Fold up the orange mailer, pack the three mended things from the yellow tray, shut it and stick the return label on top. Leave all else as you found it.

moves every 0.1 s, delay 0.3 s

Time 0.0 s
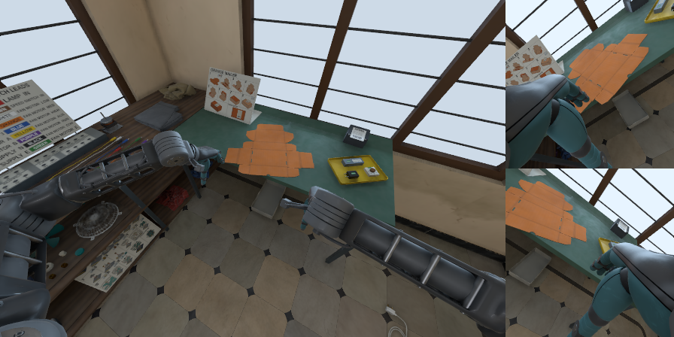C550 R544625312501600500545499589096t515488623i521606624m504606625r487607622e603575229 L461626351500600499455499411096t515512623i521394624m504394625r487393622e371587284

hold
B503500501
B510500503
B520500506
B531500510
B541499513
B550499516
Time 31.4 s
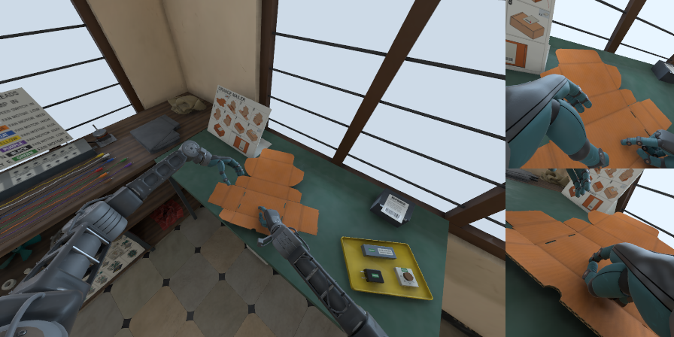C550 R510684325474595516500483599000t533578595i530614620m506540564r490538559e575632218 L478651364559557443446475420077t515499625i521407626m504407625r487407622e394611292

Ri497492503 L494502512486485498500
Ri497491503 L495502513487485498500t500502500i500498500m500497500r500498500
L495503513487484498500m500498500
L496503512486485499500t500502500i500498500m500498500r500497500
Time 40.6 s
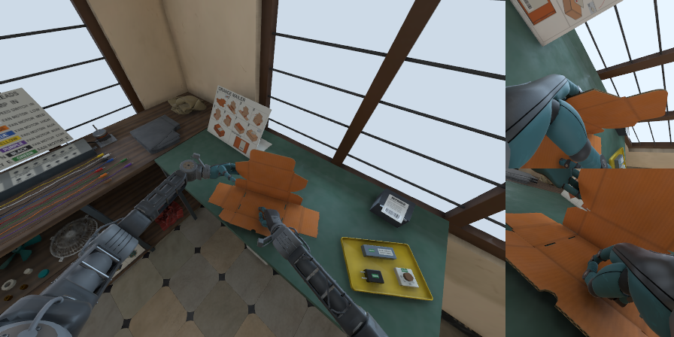C550 R510683325474595517500482598000t533578595i529608622m506540564r490538559e576632218 L485645360587498450453462420096t515512623i521394624m504394625r488392621e396627280

L493513471517502503500
Ri498496502 L493514472515501502500
L495512478511501502500
L497508485506501501500r499502501
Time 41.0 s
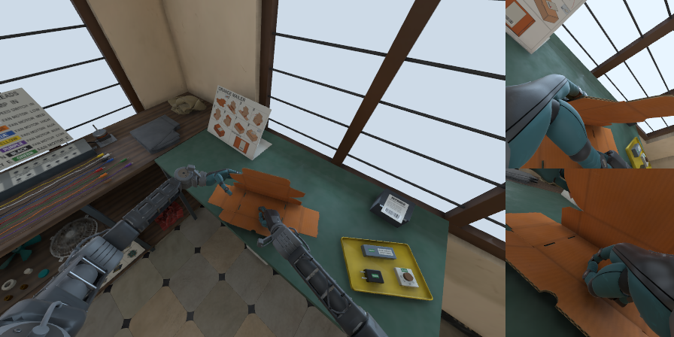C550 R510683325474595517500482598000t533578595i529608621m506540564r490538559e576632218 L483649348584516449451483414096t515512623i521394624m504394625r488394622e388629271

L498504493
L499502498501500500500
Lr500502500
hold
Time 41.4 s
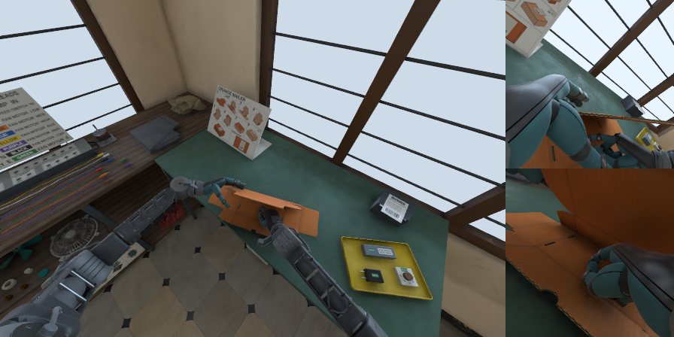C550 R510683325474595517500482598000t533578595i529609621m506540564r490538559e576632218 L481653341583525451451494413096t515512623i521394624m504394625r487394622e385630265

Ri497496502
Lr500501500
hold
L500499501498500500500
Ri498496501 L502496507495500499500
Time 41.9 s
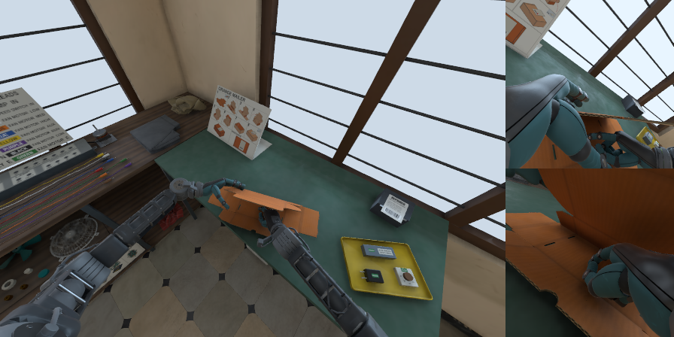C550 R510683325474595517500482598000t533578595i529609622m506540564r490538559e576632218 L481654341584525451451495413096t515512623i521394624m504394625r487394622e385631265

L504492516490500498500
L506487525485499498500r500501501
L505485531481499497500
L502488532480498497500
L497492532481497498500r500501500
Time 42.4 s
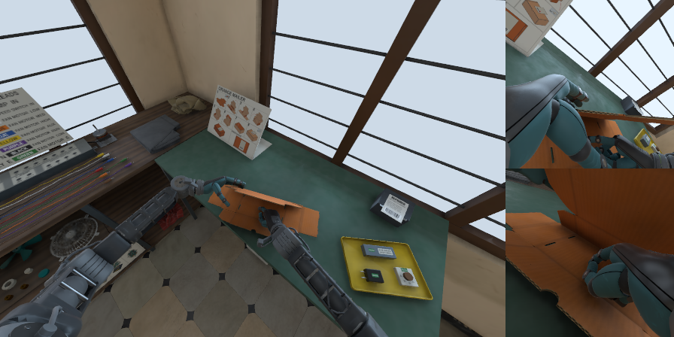C550 R510683325474595517500482598000t533578595i529610621m506540564r490538559e576632218 L482651345584519449451488414096t515512623i521394624m504394625r488394622e389630270

L487496533485495500500
L477498535491495503500t500499500i500501500e504485520
L468501533500495508500e497482517
Ri497496501 L466501527508498512500t500498501i500502501m500502500r499503500
